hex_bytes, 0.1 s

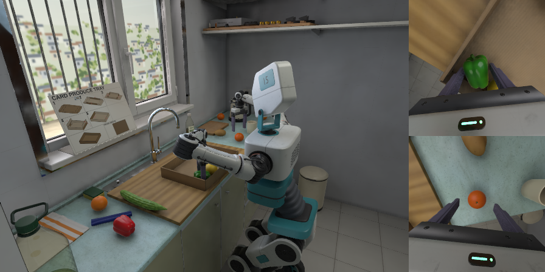R 247 652 1789, 0 100 0, 80 0 60, 104. L -37 712 1168, 0 100 0, -24 0 97, 77. Base. Camera 761, -1 37 93, 100 3 0

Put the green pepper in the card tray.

8008008008008008002F7800800800800800800663800800800
